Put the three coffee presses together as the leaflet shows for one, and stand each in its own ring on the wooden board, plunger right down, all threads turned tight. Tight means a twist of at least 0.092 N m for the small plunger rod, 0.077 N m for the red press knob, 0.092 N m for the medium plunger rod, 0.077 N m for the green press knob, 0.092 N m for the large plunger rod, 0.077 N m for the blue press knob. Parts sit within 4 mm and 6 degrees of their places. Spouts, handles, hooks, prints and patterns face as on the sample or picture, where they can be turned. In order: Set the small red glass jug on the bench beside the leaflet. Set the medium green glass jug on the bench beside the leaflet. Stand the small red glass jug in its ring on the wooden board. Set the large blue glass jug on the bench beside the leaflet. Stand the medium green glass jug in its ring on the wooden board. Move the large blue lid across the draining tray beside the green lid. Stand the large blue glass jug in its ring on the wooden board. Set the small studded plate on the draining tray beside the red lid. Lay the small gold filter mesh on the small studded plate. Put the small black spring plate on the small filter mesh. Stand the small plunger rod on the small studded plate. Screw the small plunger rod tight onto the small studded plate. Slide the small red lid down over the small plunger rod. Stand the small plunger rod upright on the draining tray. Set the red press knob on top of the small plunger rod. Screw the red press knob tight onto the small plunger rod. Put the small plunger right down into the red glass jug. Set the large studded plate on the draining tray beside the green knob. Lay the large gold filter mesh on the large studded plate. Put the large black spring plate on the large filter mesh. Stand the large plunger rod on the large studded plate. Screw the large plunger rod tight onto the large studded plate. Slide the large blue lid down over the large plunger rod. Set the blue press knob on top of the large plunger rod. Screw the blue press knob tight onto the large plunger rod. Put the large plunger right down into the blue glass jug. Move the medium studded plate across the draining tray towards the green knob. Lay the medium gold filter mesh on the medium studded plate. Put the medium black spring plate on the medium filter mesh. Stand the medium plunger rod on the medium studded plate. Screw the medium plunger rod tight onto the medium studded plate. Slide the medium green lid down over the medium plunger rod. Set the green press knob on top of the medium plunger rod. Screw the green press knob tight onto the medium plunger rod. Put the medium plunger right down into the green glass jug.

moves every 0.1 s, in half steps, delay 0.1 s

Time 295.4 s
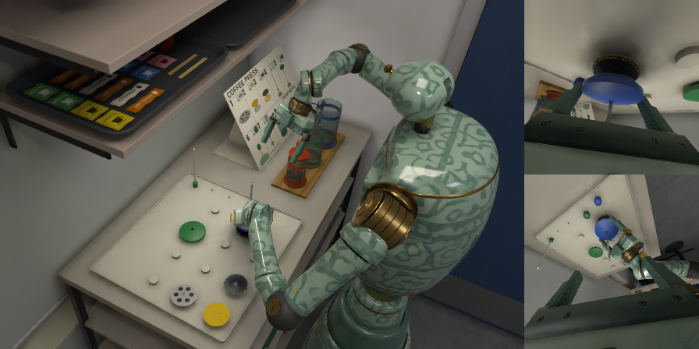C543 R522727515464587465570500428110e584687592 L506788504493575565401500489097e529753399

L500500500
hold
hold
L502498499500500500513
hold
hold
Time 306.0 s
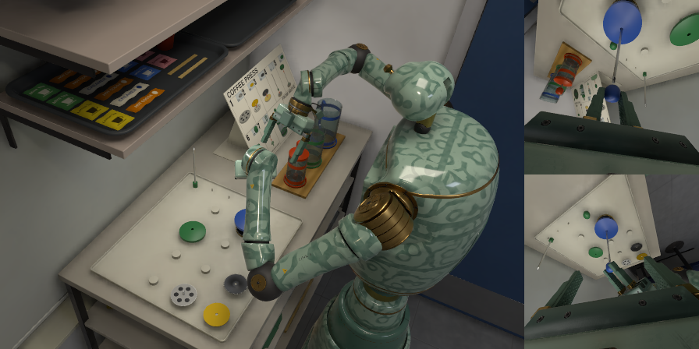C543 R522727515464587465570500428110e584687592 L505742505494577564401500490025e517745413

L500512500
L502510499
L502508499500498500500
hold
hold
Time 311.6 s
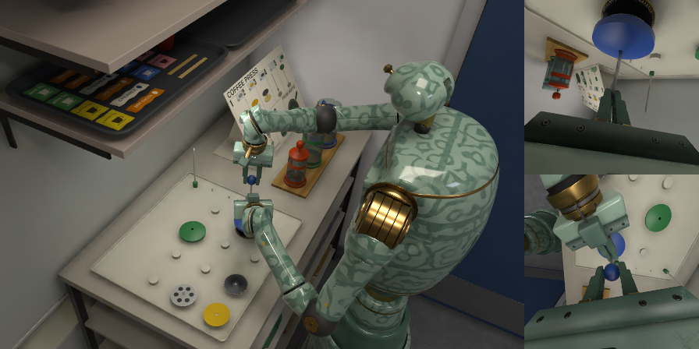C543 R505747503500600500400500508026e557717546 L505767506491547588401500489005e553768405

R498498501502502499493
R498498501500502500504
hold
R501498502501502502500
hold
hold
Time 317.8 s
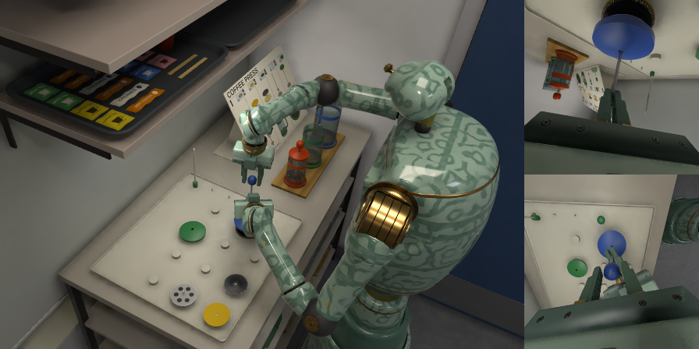C543 R505747503500600500599500488035e556696553 L505767506491547588401500490005e553767405

R500498500502386499500
R500498497500386500500
R502500499500386500500
R500500500500386500500
R500498500500386500500
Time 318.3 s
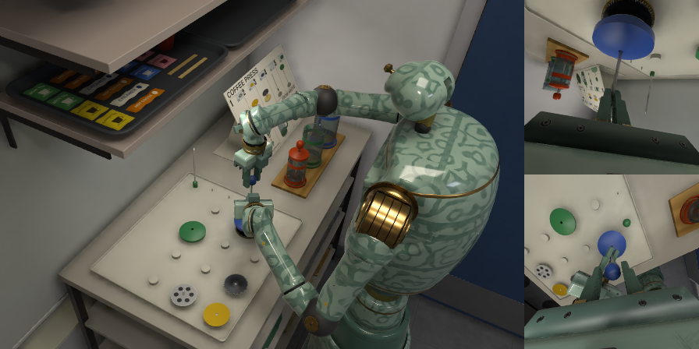C543 R505747503500600500560500580035e556704552 L505767506491547588401500490005e553767405

R500498500500386500500
R500500500500386500500
R500500500500386500500
R502500499500386500500e501518492
R502500499500386500500e499506498
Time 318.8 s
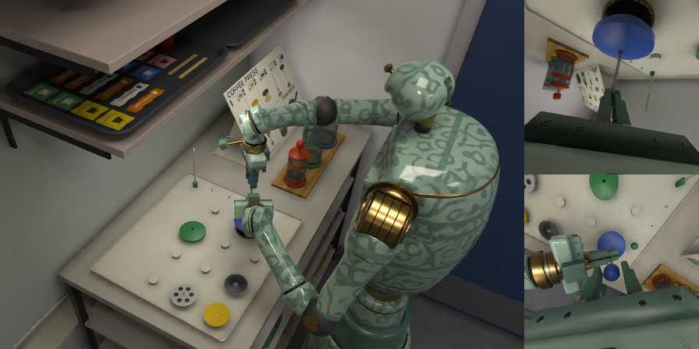C543 R505747503500600500462500592035e557712549 L505767506491547588401500490005e553767405

R500500500502386499500
R500498500501410502500
R502498499500454500500
hold
hold
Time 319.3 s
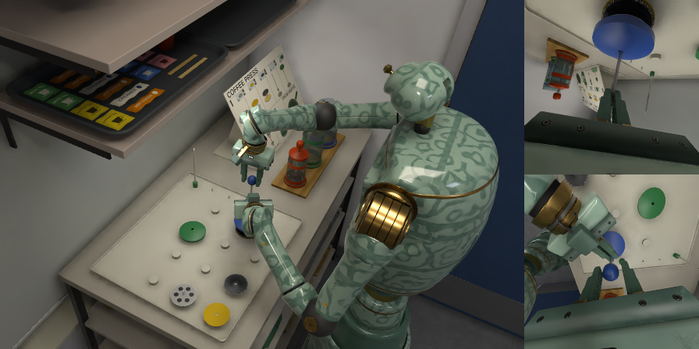C543 R505747503500600500406500534035e557715547 L505767506491547588401500490005e552768405

R500500500500502500486
hold
hold
hold
R500498500501524502500
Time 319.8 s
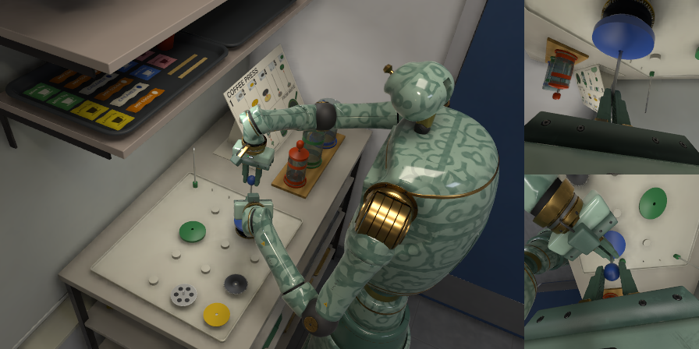C543 R505747503501600500406501534026e557715547 L505767506491547588401500489005e552768405

R500500500501568502493
R500500500498602501504
R501500502498614501500
R501500502500616500500
R502500499500614500500
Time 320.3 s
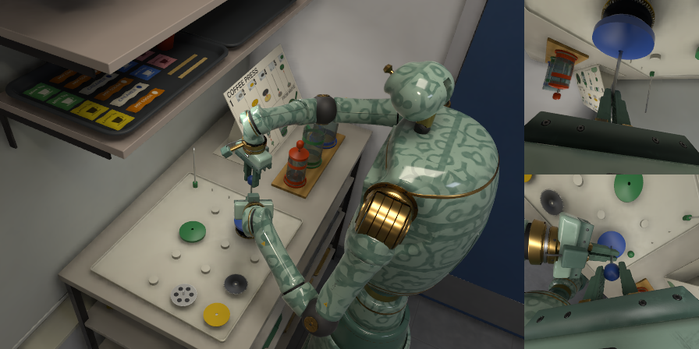C543 R505747503500600500445500583026e556709550 L505767506491547588401500489005e552768405

R502500499501614502500e498472507
R502500499501614502500
R502500499500614500500
R502500499498614501500
R502502499498614501500
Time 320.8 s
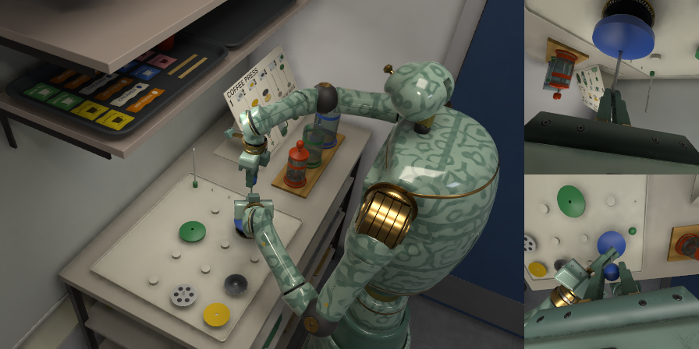C543 R505747503500600500544500590026e556701553 L505767506491547588401500490005e553768405

R502502499500614500500
R502502499500614500500
R500502497500614500500
R502502499501614502500
R502502499501614502500
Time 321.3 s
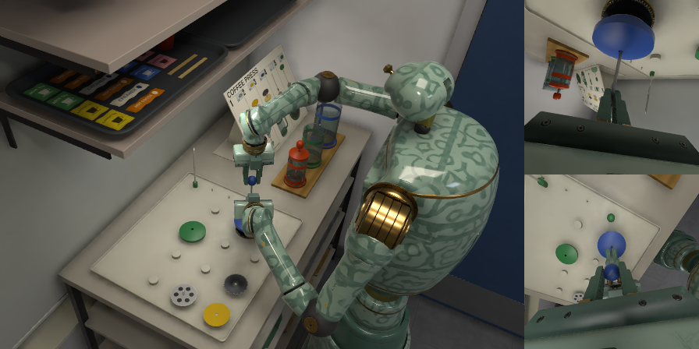C543 R505747503500600500600500507026e556691553 L505767506491547588401500489005e552768405

R502502499501614502500
R500502497500614500500
R500504497501614502500
R502504499501614502500
R502504499501614502500
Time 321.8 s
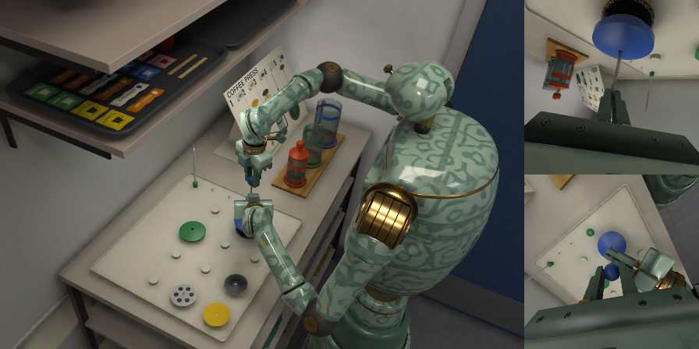C543 R505747503500600500556500417026e557682551 L505767506491547588401500489005e552768405

R500504500501614502500
R500504500501614502500
R500504500501614502500
R500504500501612502500e502480486
R501504502503612500500e502494496
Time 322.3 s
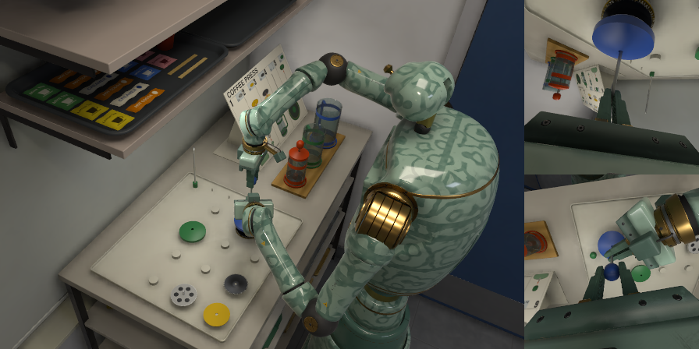C543 R505747503500600500456500410026e558673548 L505767506491548587401500490005e552768405

R501504502503614500500
R501504502503614500500
R501504502503588500500
R501504502503544500500
R502504503500512500500
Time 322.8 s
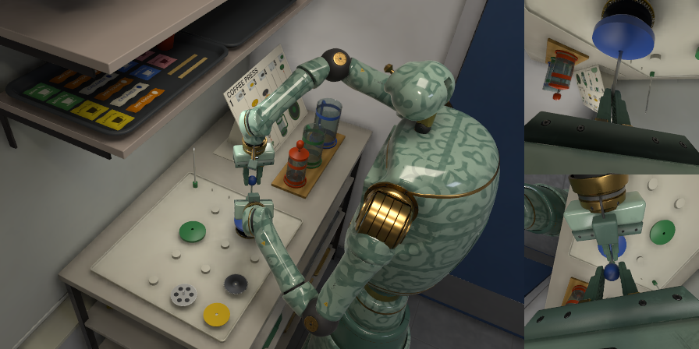C543 R504747503500600500401500486026e558669544 L505767506491548587401500490005e552767405

hold
hold
R503504500502498499510
R503504500502498499509
hold
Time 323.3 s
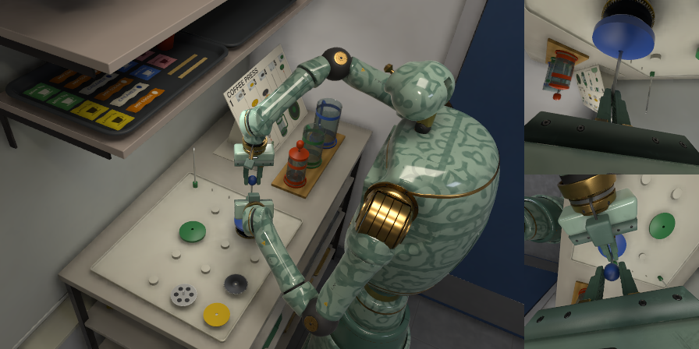C543 R505747503500600500400500492034e559668544 L505767506491548587401500490005e552767405

R500500500
R500500500500474500500
R502498499500430500500
R502498499500398500500
R500498500499386498500
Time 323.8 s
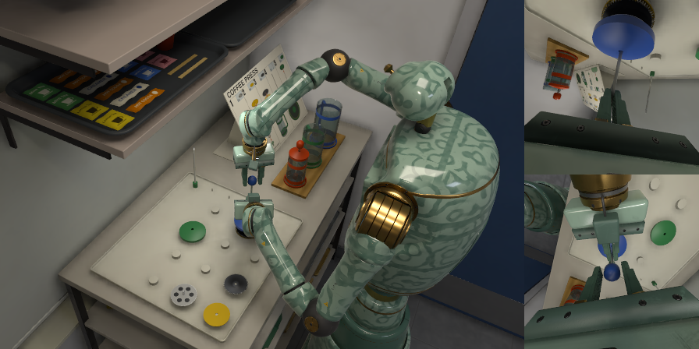C543 R505748503500600500405500469035e558671546 L505767506491547588401500490005e553767405

R500500500499386498500
R500500500500386500500
R500498500500386500500
R500498500499386498500
R500498500499386498500
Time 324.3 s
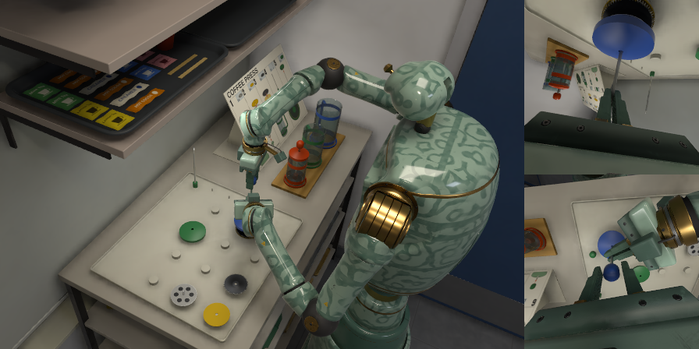C543 R505748503500600500478500402035e557681551 L505767506491547588401500490005e553767405

R500500500500386500500
R500500497500386500500
R502498499500386500500
R500498500500386500500
R500500500500386500500
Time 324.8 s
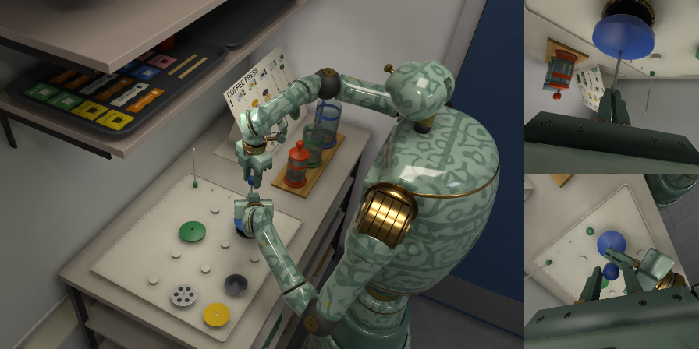C543 R505748503500600500573500432035e556690553 L505767506491547588401500490005e553767405

R500500500502386499500
R500500500502386499500
R502498499500386500500
R502498499500384500500
R500498500500384500500
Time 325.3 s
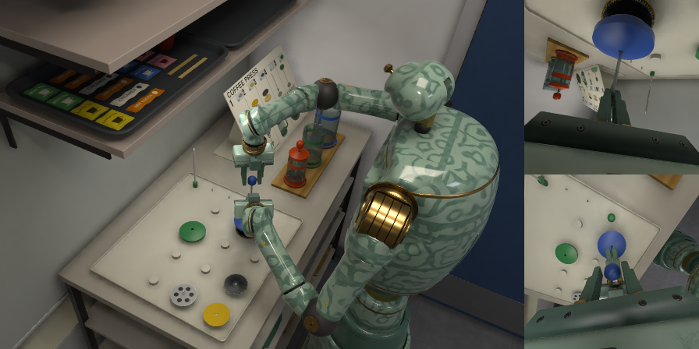C543 R505748503500600500596500529035e556699553 L505767506491547588401500490005e553767405

R499500498500386500500
R500500500500386500500
R500500500500386500500
R500500500500386500500
R500500500500386500500
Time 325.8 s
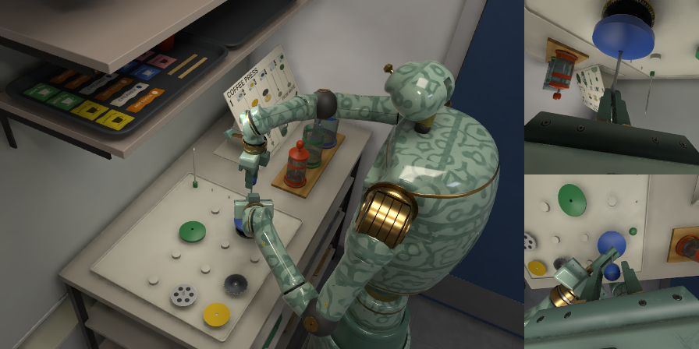C543 R505748503500600500523500597035e556707551 L505767506491547588401500490005e553767405

R502498499500386500500
R502498499501386502500
R500500500503386500500e501510494
R500500500502386499500
R500498500500410500500
